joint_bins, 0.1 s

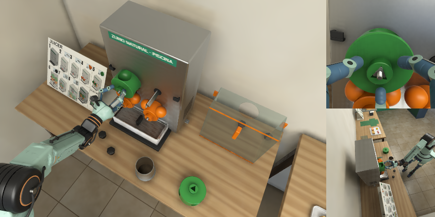R joints 3 33 98 27 -55 94, 720 -132 309, 91 -42 2, -39 -86 -34, 58, tips 0 -37 146, 32 18 146, -33 19 147. Torso joints 198. Base. Camera 162 -371 1095, 53 4 -84, 10 -99 2

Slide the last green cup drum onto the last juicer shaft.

127 118 138 128 132 129 104 128 128 128 128 128 128 128 128 128 128 128 128 128
